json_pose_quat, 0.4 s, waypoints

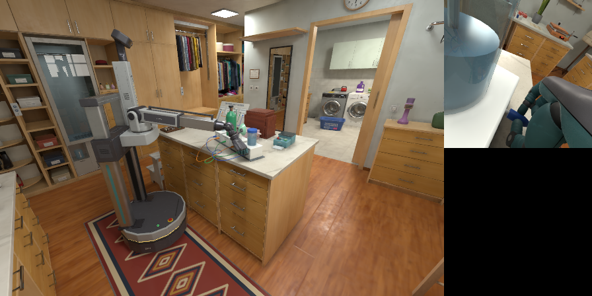R 827 -308 915, 19 9 -98, 39 -92 -1, 0, tips 18 37 104, 19 59 104, 7 33 70, -8 29 64, -17 31 56. Base. Camera 574 -1472 1475, 7 92 -39, 100 -9 -3
{"arm": {"position": [0.827, -0.308, 0.915], "rotation": [0.024, -0.975, -0.196, -0.102], "gripper": 0.000, "thumb": [0.018, 0.037, 0.104], "index": [0.019, 0.059, 0.104], "middle": [0.007, 0.033, 0.070], "ring": [-0.008, 0.029, 0.064], "little": [-0.017, 0.031, 0.056]}, "base": [0.000, 0.000, 0.000]}

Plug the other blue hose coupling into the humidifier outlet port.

{"arm": {"position": [0.830, -0.305, 0.917], "thumb": [0.023, 0.064, 0.080], "index": [0.024, 0.037, 0.087], "ring": [-0.009, 0.029, 0.063], "little": [-0.016, 0.031, 0.056]}}
